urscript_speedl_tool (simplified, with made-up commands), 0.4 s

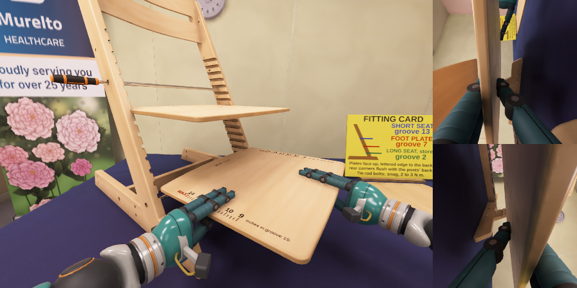R 244 210 425, -56 -1 83, 1 -100 -1, 2, tips 0 5 151, 12 24 158, -12 25 158. L 9 220 327, 68 1 73, -2 100 1, 3, tips 0 -9 149, 12 -30 158, -12 -29 158. Base. Head -11 14. Camera 350, 0 24 97, 100 0 0

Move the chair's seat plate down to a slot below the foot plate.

right: speedl(in_tool([0.002, -0.001, 0.009, -0.01, -0.02, 0.02]), a=5)
right: rq_move(255)
right: set_thumb([0.000, 0.000, 0.000])
right: set_index([0.000, 0.000, 0.000])
right: set_middle([0.000, 0.000, 0.000])
left: speedl(in_tool([-0.014, -0.002, -0.001, -0.02, 0.00, 0.00]), a=5)
left: rq_move(255)
left: set_thumb([0.000, 0.000, 0.003])
left: set_index([0.000, 0.000, 0.000])
left: set_middle([0.000, 0.000, 0.000])
set_base([0.000, 0.000, 0.000])
set_head([0.00, 0.00])
